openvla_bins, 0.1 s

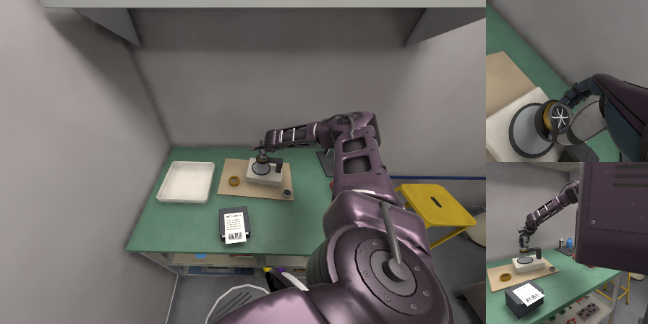R 96 -32 790, 0 68 73, -7 -73 68, 40, tips 12 11 105, 21 62 106, 5 64 107, -8 34 55, -18 33 50. Base. Head -33 47. Camera 712, 0 -68 -73

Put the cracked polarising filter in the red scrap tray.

128 126 125 128 128 128 74 129 136 126 128 126 127 128 125 127 128 128 126 128 128 127 128 128 128 128 128
